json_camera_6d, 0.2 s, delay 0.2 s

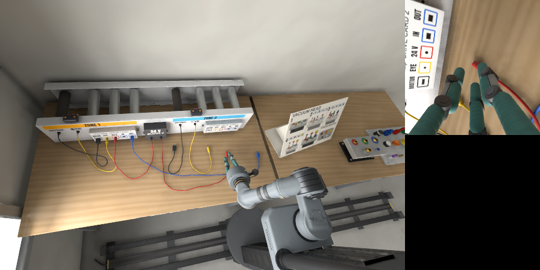R 145 123 1054, -13 -46 88, 80 48 37, 25. Base. Camera 1004, 16 -45 -88
{"arm": {"position": [0.145, 0.123, 1.054], "rotation": [0.588, -0.749, -0.305, 0.798, 0.476, 0.370], "gripper": 0.025}, "base": [0.000, 0.000, 0.000]}

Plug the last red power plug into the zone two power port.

{"arm": {"position": [0.142, 0.114, 1.086], "rotation": [0.588, -0.750, -0.303, 0.798, 0.475, 0.372], "gripper": 0.025}, "base": [0.000, 0.000, 0.000]}
